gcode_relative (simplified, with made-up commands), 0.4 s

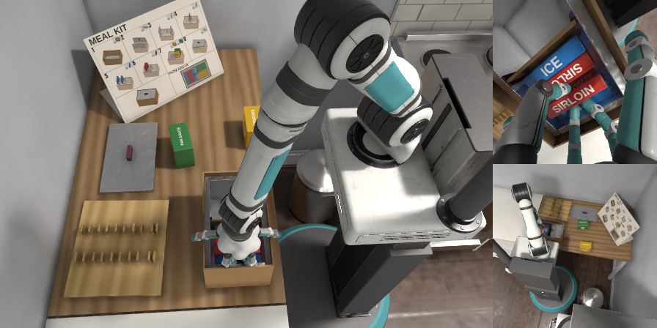R 385 147 129, 0 -8 -100, 0 100 -8, 26, tips 0 -25 148, 104 -34 136, 12 15 146, -11 15 146, -107 -35 134. Base. Camera 421 544 1112, -6 -56 -83, -100 6 3

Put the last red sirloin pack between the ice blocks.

G91 G1 X0.0 Y0.0 Z0.0 A0.0 B0.0 C0.0 S32.4
M100 (thumb) 0.0 -2.3 -0.2
M100 (middle) 1.0 2.4 0.0
M100 (ring) -2.1 3.7 -0.1
M100 (little) -0.7 -0.1 -1.0
